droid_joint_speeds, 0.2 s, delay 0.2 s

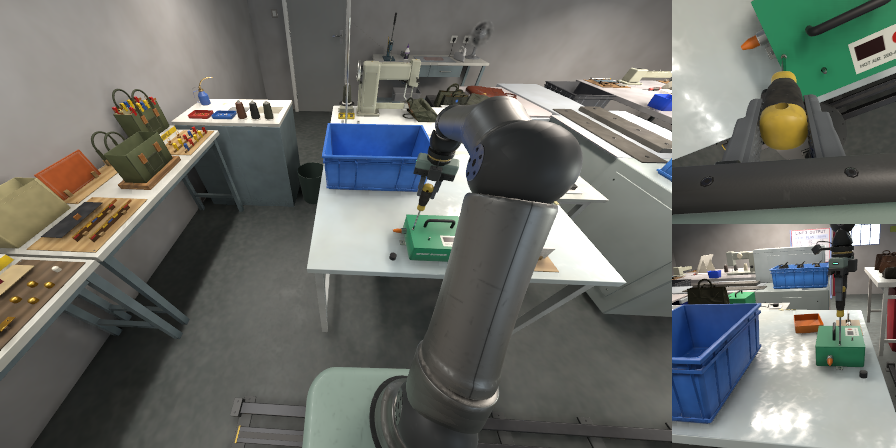R joints 14 27 3 83 -2 70 9, 586 -123 256, 1 -1 -100, -35 -94 1, 31. Torso joints 452. Base. Camera 13 152 704, 69 2 -72, 2 -100 0

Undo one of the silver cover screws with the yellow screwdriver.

[0.28, 0.03, 0.39, -0.02, -0.18, 0.02, -1.95, 0.80, 0.000, 0.000, 0.000, 0.00]
